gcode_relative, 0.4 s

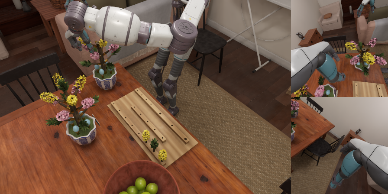R 469 -503 1115, 0 0 -100, 100 0 0, 119, tips 21 -14 152, 30 130 154, 6 130 155. L 734 71 1210, -25 9 -96, -34 92 18, 35, tips 21 -20 153, 22 -97 155, 9 -54 92. Base. Camera 1083 948 1866, -42 -50 -76, -75 66 -1

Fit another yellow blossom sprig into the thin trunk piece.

T2 G91 G1 X-0.2 Y89.0 Z-43.1 A4.1 B-7.9 C8.6 S35.5
